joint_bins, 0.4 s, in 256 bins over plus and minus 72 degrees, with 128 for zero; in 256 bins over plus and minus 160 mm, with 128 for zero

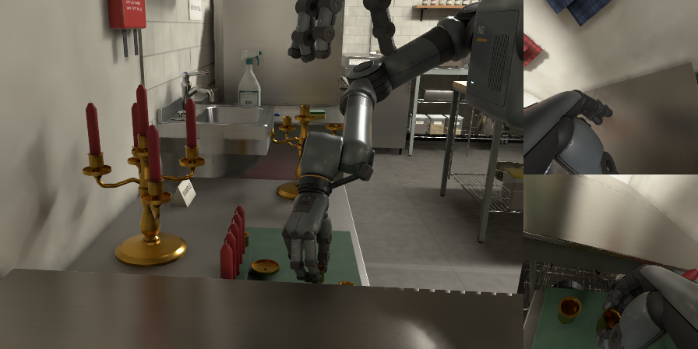R joints 66 6 -86 73 59 -36 31, 470 262 865, -18 9 -98, 49 87 0, 22, tips 17 28 123, 25 66 124, 6 67 125, -13 41 58. L joints -6 85 36 121 68 -99 54, 461 490 1261, 0 0 -100, -82 -58 0, 96, tips 17 13 122, 29 -106 123, 6 -107 125, -18 -107 121. Torso joints 727. Base. Camera 510 1035 1280, 8 -95 -30, -100 -8 1

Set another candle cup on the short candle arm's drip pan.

141 144 137 146 160 118 97 17 128 132 127 128 128 128 128 127 127 128 128 128 128 128 128 128 128 128 128 255 128 128 128 128 128 128 128 128 128 128 128 128 127 128 128 128
